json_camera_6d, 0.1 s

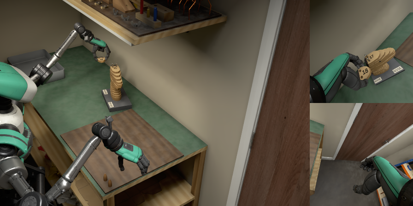R -85 248 1366, -2 83 56, 100 -1 5, 61, tips 15 9 124, 21 85 126, 4 85 125, -12 86 122, -28 88 109. L -314 -263 2095, -1 83 56, -94 18 -29, 40, tips 14 -18 124, 24 -72 125, 6 -74 125, -10 -43 56, -22 -41 51. Base. Camera 1248, 3 -83 -56
{"right": {"position": [-0.085, 0.248, 1.366], "rotation": [-0.046, -0.562, 0.826, 0.999, -0.008, 0.050], "gripper": 0.061, "thumb": [0.015, 0.009, 0.124], "index": [0.021, 0.085, 0.126], "middle": [0.004, 0.085, 0.125], "ring": [-0.012, 0.086, 0.122], "little": [-0.028, 0.088, 0.109]}, "left": {"position": [-0.314, -0.263, 2.095], "rotation": [0.342, 0.530, -0.775, -0.939, 0.184, -0.289], "gripper": 0.040, "thumb": [0.014, -0.018, 0.124], "index": [0.024, -0.072, 0.125], "middle": [0.006, -0.074, 0.125], "ring": [-0.010, -0.043, 0.056], "little": [-0.022, -0.041, 0.051]}, "base": [0.000, 0.000, 0.000]}

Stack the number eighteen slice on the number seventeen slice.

{"right": {"position": [-0.085, 0.249, 1.366], "rotation": [-0.046, -0.562, 0.826, 0.999, -0.008, 0.050], "gripper": 0.062, "thumb": [0.015, 0.008, 0.124], "index": [0.021, 0.085, 0.126], "middle": [0.004, 0.085, 0.125], "ring": [-0.012, 0.086, 0.122], "little": [-0.028, 0.088, 0.109]}, "left": {"position": [-0.314, -0.269, 2.104], "rotation": [0.341, 0.535, -0.773, -0.940, 0.180, -0.290], "gripper": 0.025, "thumb": [0.015, -0.039, 0.119], "index": [0.023, -0.062, 0.123], "middle": [0.006, -0.063, 0.122], "ring": [-0.010, -0.042, 0.057], "little": [-0.021, -0.041, 0.051]}, "base": [0.000, 0.000, 0.000]}
